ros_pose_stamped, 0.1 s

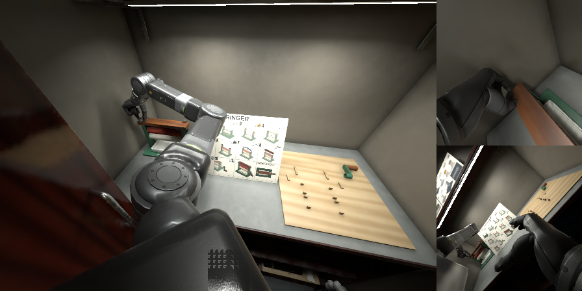R 197 -21 182, -28 96 6, 96 27 3, 96, tips 15 -12 123, 21 106 124, 4 106 125, -13 107 122, -28 104 102. L -28 824 209, -6 5 -100, 62 -78 -8, 10, tips 18 -29 124, 15 -64 125, 6 -44 65, -9 -41 57, -21 -41 52. Base. Head 63 41. Camera 27 79 589, 34 67 -66, 89 -45 0
right_pose: {position: {x: 0.1973, y: -0.0208, z: 0.1815}, orientation: {x: -0.403, y: -0.554, z: -0.447, w: 0.574}}
right_gripper: {position: 0.0960}
right_thumb: {thumb_x: 0.0150, thumb_y: -0.0120, thumb_z: 0.1231}
right_index: {index_x: 0.0211, index_y: 0.1057, index_z: 0.1242}
right_middle: {middle_x: 0.0040, middle_y: 0.1063, middle_z: 0.1253}
right_ring: {ring_x: -0.0125, ring_y: 0.1067, ring_z: 0.1216}
right_little: {little_x: -0.0281, little_y: 0.1044, little_z: 0.1022}
left_pose: {position: {x: -0.0279, y: 0.8244, z: 0.2093}, orientation: {x: -0.943, y: -0.330, z: 0.019, w: 0.033}}
left_gripper: {position: 0.0102}
left_thumb: {thumb_x: 0.0180, thumb_y: -0.0289, thumb_z: 0.1242}
left_index: {index_x: 0.0150, index_y: -0.0642, index_z: 0.1253}
left_middle: {middle_x: 0.0065, middle_y: -0.0439, middle_z: 0.0646}
left_ring: {ring_x: -0.0094, ring_y: -0.0408, ring_z: 0.0575}
left_little: {little_x: -0.0214, little_y: -0.0408, little_z: 0.0519}
base: {forward: 0.0000, left: 0.0000, turn_left: 0.000}
head: {pan: 1.100, tilt: 0.720}

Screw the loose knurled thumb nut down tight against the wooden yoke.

right_pose: {position: {x: 0.1972, y: -0.0208, z: 0.1818}, orientation: {x: -0.403, y: -0.554, z: -0.448, w: 0.575}}
left_pose: {position: {x: -0.0303, y: 0.8245, z: 0.2099}, orientation: {x: -0.993, y: -0.107, z: 0.030, w: 0.030}}
left_gripper: {position: 0.0000}
left_thumb: {thumb_x: 0.0153, thumb_y: -0.0430, thumb_z: 0.1202}
left_index: {index_x: 0.0172, index_y: -0.0498, index_z: 0.1208}
left_middle: {middle_x: 0.0064, middle_y: -0.0444, middle_z: 0.0630}
left_ring: {ring_x: -0.0099, ring_y: -0.0413, ring_z: 0.0566}
left_little: {little_x: -0.0212, little_y: -0.0410, little_z: 0.0513}
base: {forward: 0.0000, left: -0.0001, turn_left: 0.000}
